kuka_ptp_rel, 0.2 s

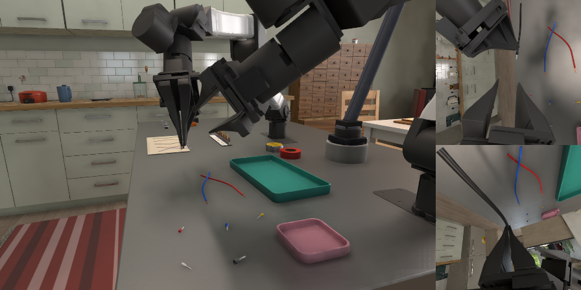R joints 42 46 48 56 66 -31, 432 102 100, 6 61 -79, -98 17 6, 3. L joints 0 -19 136 12 66 77, 398 193 151, 70 -40 -59, -56 20 -81, 37. Camera 460 591 205, -19 -95 -23, -98 20 -2

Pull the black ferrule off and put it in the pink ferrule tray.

R: PTP_REL {A1 -0.31, A2 -2.82, A3 2.38, A4 0.40, A5 -0.20, A6 3.04}
R: GRIP(0.0)
L: PTP_REL {A1 6.88, A2 1.55, A3 1.51, A4 -4.37, A5 5.09, A6 4.95}
L: GRIP(37.1)
